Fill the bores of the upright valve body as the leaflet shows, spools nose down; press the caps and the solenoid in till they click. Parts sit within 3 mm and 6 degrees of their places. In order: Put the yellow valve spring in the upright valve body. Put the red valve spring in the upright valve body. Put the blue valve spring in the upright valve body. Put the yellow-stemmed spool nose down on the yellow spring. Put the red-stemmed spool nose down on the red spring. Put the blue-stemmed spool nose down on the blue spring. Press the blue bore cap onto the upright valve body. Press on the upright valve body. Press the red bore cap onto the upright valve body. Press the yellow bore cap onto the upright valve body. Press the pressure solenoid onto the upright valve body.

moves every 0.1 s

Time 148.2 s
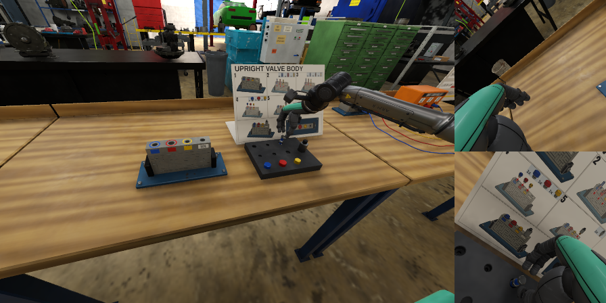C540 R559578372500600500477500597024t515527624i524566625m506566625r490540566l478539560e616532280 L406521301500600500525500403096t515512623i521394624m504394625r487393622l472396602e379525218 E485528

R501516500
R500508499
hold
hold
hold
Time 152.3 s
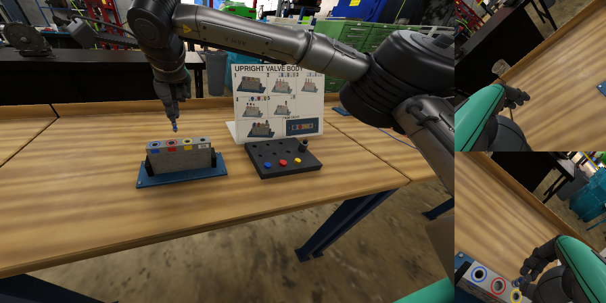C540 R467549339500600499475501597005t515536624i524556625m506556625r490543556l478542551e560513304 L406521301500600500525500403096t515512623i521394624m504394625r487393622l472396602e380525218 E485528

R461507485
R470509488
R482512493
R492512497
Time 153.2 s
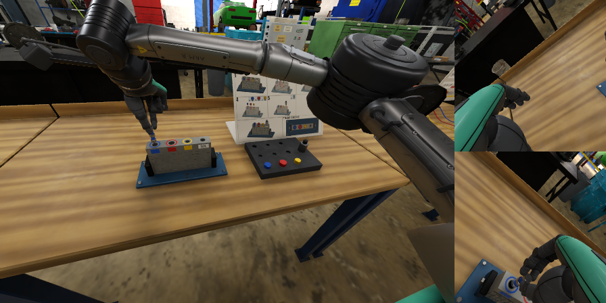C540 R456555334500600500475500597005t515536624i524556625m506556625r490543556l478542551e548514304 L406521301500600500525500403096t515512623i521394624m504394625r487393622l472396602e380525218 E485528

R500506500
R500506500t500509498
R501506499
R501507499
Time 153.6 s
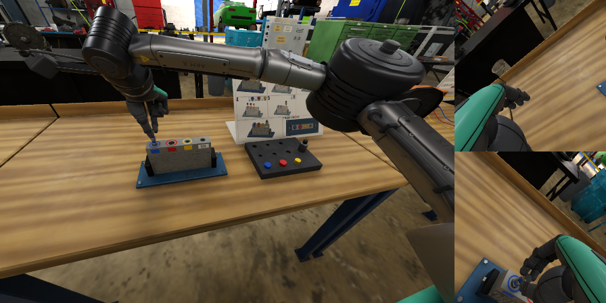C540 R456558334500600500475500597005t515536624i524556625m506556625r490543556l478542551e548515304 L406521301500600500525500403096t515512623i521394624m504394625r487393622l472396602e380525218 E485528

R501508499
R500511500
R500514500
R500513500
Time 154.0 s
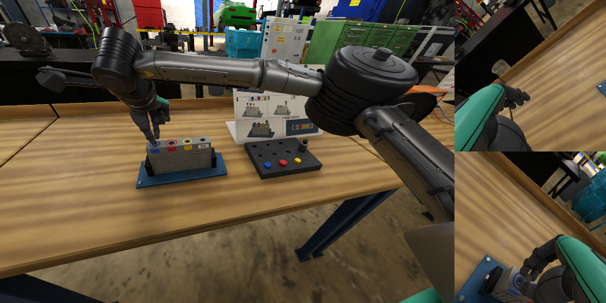C540 R456563334500600500475500597005t515536624i524556625m506556625r490543556l478542551e548517305 L406521301500600500525500403096t515512623i521394624m504394625r487393622l472396602e380525218 E485528

R501510500
hold
R500501500
hold
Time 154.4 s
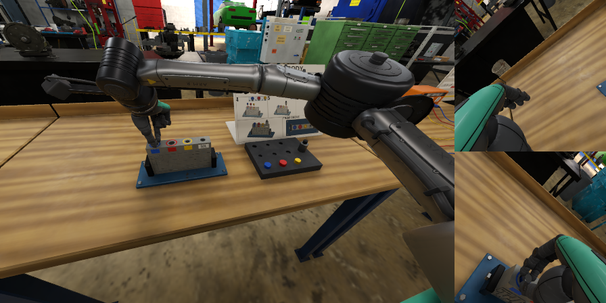C540 R456565334500600500475500597005t515536624i524556625m506556625r490543556l478542551e548518305 L406521301500600500525500403096t515512623i521394624m504394625r487393622l472396602e380525218 E485528

hold
Rt500507498i499496499m500496498
R500498500t500502499i500499499m500499499
Rt500499500i500501500m500501500
Rt500499500m500501500
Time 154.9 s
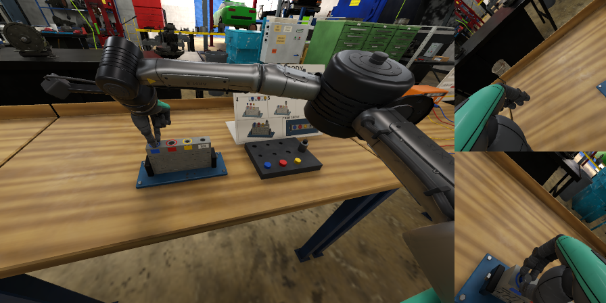C540 R456565334500600500475500597007t515534624i524557625m506557625r490543556l478542551e548518305 L406521301500600500525500403096t515512623i521394624m504394625r487393622l472396602e380525218 E485528

Rt500498500i500502500m500502500
R501498499t500498500i500503500m500502500
R502491499t500495500i500506500m500506500r500499502l500499501
R505484500t500490500i500511500m500511500r500497503
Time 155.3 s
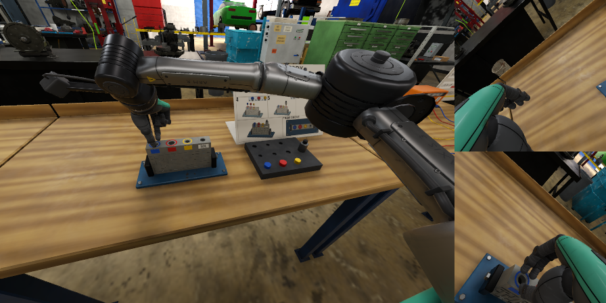C540 R456563334500600500475500597014t514531625i524560625m506560625r490542556l478541551e549517305 L406521301500600500525500403096t515512623i521394624m504394625r487393622l472396602e380525217 E485528

R519484501i500510500m500510500r500498506l500499504
R535487501r500499504
R547491503m501502500l501499506
R551495503r500501504
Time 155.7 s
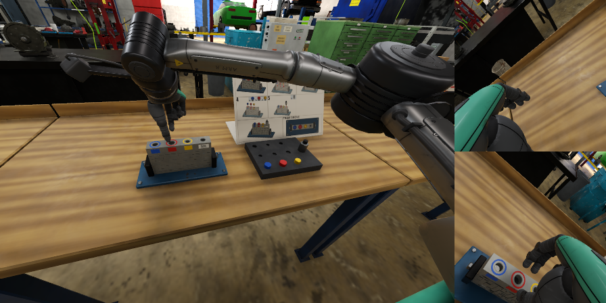C540 R469557335500600501475499597032t514523624i524570625m506570625r490540561l478540556e562516305 L406521301500600500525500403096t515512623i521394624m504394625r487393622l472396602e380525218 E485528

R552499503l501499504
R552501502l500500502
R552504502r500500502l500500501
R552506503
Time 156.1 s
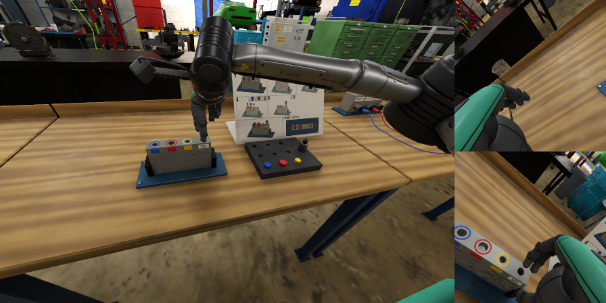C540 R491558336499600501475499597032t514523625i524570625m507570625r490541565l479539559e583518301 L406521301500600500525500403096t515512623i521394624m504394625r487393622l472396602e380525217 E485528

R553507503r500499501e545508480
R552509503e545509476
R551511502
R550514502
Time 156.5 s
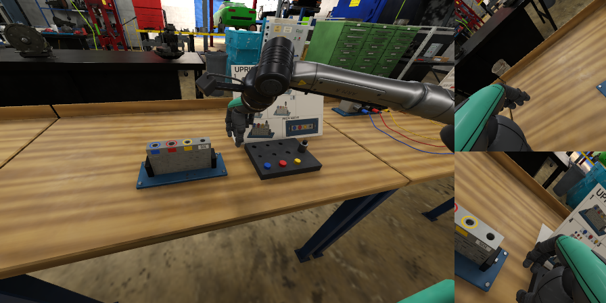C539 R514562337500600501475499597032t514523625i524570625m507570625r490540566l479539559e603524291 L406522301500600500525500403096t515512623i521394624m504394625r487393622l472396602e379525217 E485528

R549518503
R547522503499500500500
R541527502
R533532501
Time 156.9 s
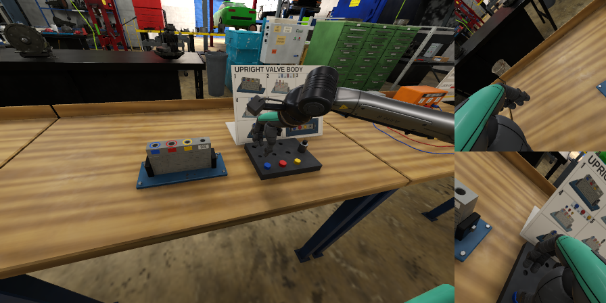C540 R533571339499600500475500597032t514523625i524570625m507570625r490540566l479539559e617531278 L406522301500600500525500403096t515512623i521394624m504394625r487393622l472396602e379525217 E485528

R520532501
R509529501
R503523500
R501516500
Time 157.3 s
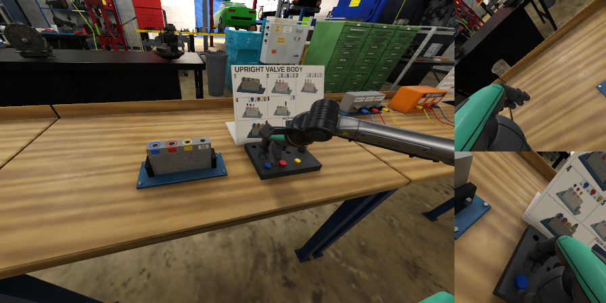C540 R539584339500600500475500597032t514523625i524570625m507570625r490540566l479539559e621534273 L406522301500600500525500403096t515512623i521394624m504394625r487393622l472396602e380525217 E485528

R500508500
hold
R500500499
hold
hold
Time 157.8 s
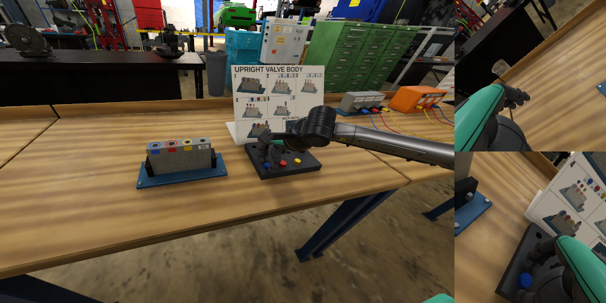C540 R539586339499600500475500597032t514523625i524570625m507570625r490540566l479539559e621535273 L406522301500600500525500403096t515512623i521394624m504394625r487393622l472396602e380525217 E485528

hold
R501500499t501506500i500495500m500495500
hold
Rt500505500i500495500m500495500
Rt500505500i500495500m500495500
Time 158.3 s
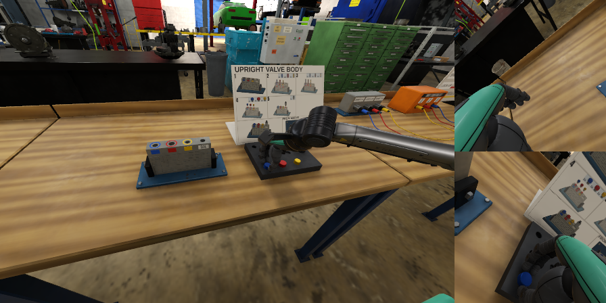C540 R539586339499600500475500597021t515529625i524565625m507565625r490540566l479539559e621535273 L406522301500600500525500403096t515512623i521394624m504394625r487393622l472396602e379525218 E485528

Rt500504500i500495500m500495500
Rt500505500i500495500m500495500
Rt500501500i499499500m500499500
Rt501509497i499496498m499497498r500500499l500500499
Rt501517494i498493497m499493496r500500497l501500497
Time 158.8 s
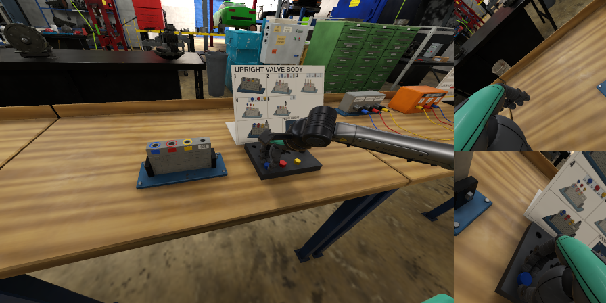C540 R539586339499600500475500597016t515531625i524562626m506562626r490540566l478539559e621535273 L406522301500600500525500403096t515512623i521394624m504394625r487393622l472396602e380525217 E485528

Rt502521493i498490497m499491496
Rt502519493r500500497l501501497
Rr500500497
Ri499489496l500500498
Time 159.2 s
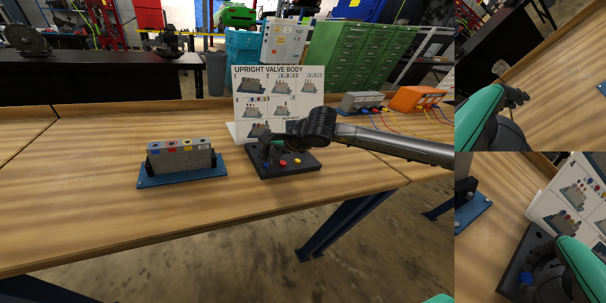C540 R539586339499600500475500597013t515533624i524562626m506561625r491540562l479540556e621535273 L406522301500600500525500403096t515512623i521394624m504394625r487393622l472396602e380525217 E485528

R500499500t501518494m500491496r500500497l500500498
R500493500
R499485499r500500497l500501498
R495474499
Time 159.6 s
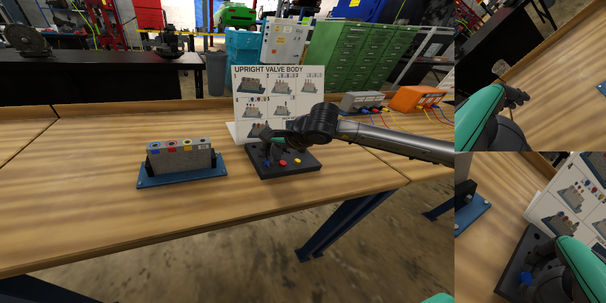C540 R539583338500600500475500597013t515532624i525561625m506561625r491540559l479540553e621534273 L406522301500600500525500403096t515512623i521394624m504394625r487393622l472396602e379525217 E485528

R489465499
R477463499r499501499l500501498e487485519
R465464498
R457469498
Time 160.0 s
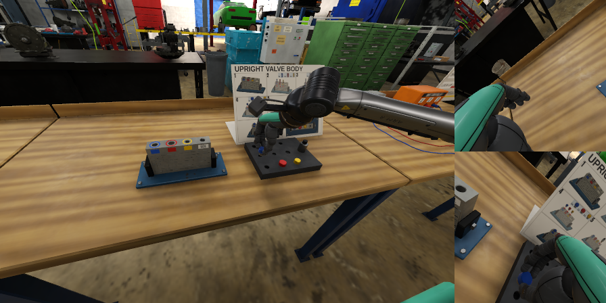C540 R530568338500600500475500597013t515532624i525561625m506561625r490541557l478541551e615528280 L406521301500600500525500403096t515512623i521394624m504394625r487393622l472396602e379525218 E485528

R453474498r500501499
R451479497
R450482497
R449486497r500502499e457483525
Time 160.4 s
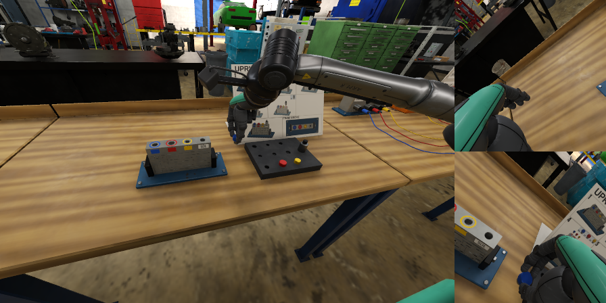C540 R509559337500600500475500597013t515532624i525561625m506561625r490541556l478542551e599522294 L406521301500600500525500403096t515512623i521394624m504394625r487393622l472396602e380525218 E485528

R448489497
R447491497
R447493497501500500500
R447495497
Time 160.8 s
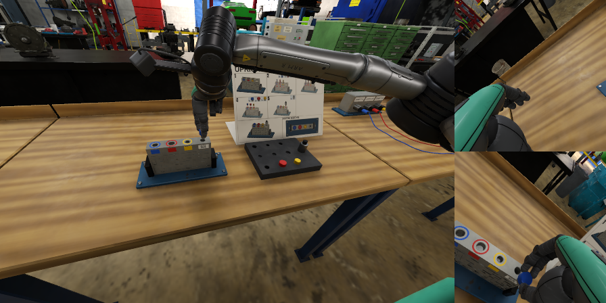C540 R487555336500600500475500597013t515532624i525561625m506561625r490543556l478542551e578516302 L406521301500600500525500403096t515512623i521394624m504394625r487393622l472396602e380525218 E485528

R448497497
R450500497
R453503498
R461508498
